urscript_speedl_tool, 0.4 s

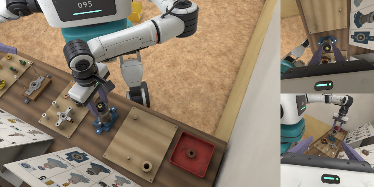R -476 564 475, 93 36 -7, -3 -11 -99, 128. L -173 674 371, 0 100 0, -48 0 -88, 45. Camera 788, -5 85 53, 100 6 0

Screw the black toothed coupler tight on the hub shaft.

speedl(in_tool([0.000, 0.000, 0.000, 0.00, 0.00, 0.00]), a=5) # right
rq_move(0) # right
speedl(in_tool([0.000, 0.000, 0.000, 0.00, 0.00, 0.01]), a=5) # left
rq_move(245) # left
